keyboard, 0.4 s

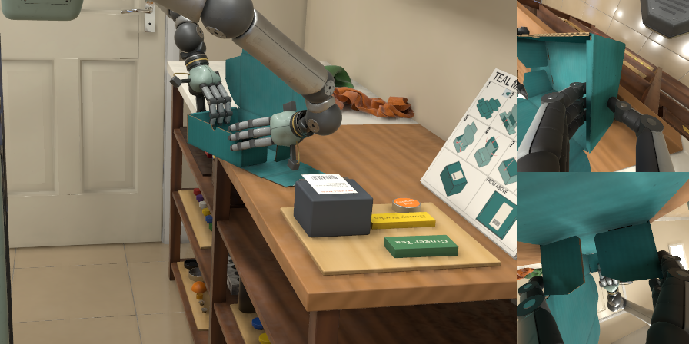R 39 546 1891, -52 43 74, -84 -11 -53, 126, tips 0 -93 133, 23 82 142, 0 85 140, -23 79 144. L -83 561 2068, 34 83 -44, -51 55 66, 15, tips 0 15 143, 23 -18 146, 0 -18 147, -23 -18 147. Base. Camera 1489, 2 32 95, 100 -5 0

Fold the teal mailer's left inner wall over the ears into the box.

L> a1 r1 w1 k1 l1 x15
